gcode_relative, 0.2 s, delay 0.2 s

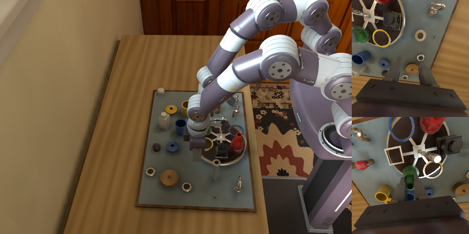R 457 -28 919, -1 -1 -100, 1 100 -1, 22. L 491 154 961, 0 0 -100, 2 100 0, 46. Base. Camera 506 795 1873, 5 -66 -75, -100 -5 -3

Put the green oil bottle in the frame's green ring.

T1 G91 G1 X-0.2 Y0.0 Z-0.5 A0.0 B0.0 C0.0 S32.8
